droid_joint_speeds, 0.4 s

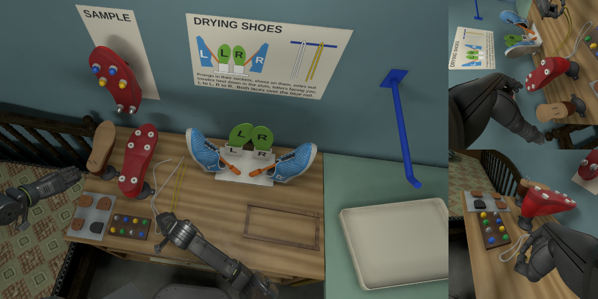R joints 20 14 -56 114 20 -73 32, 367 91 887, -15 21 -97, 81 59 0, 0, tips 15 30 91, 16 43 92, 5 38 54, -8 35 49, -18 34 44. L joints 31 110 -46 126 101 -17 -60, 444 386 1091, 58 27 -77, -43 90 0, 81, tips 12 10 103, 18 -89 104, 3 -90 105, -11 -90 102, -23 -87 86. Torso joints 790. Base. Camera 151 -151 1953, 47 4 -88, 9 -100 1

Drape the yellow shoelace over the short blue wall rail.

[0.38, 0.15, -0.09, 0.28, 0.29, -0.28, 0.30, 1.00, 0.000, 0.000, 0.000, 0.000, 0.000, 0.000, 0.000, 0.000, 0.000, 0.000, 0.000, 0.000, 0.000, 0.000, 0.000, -0.01, 0.00, 0.00, 0.00, -0.01, 0.00, 0.01, 0.00, 0.000, 0.000, 0.000, 0.000, 0.000, 0.000, 0.000, 0.000, 0.000, 0.000, 0.000, 0.000, 0.000, 0.000, 0.000, 0.002, 0.000, 0.000, 0.000]
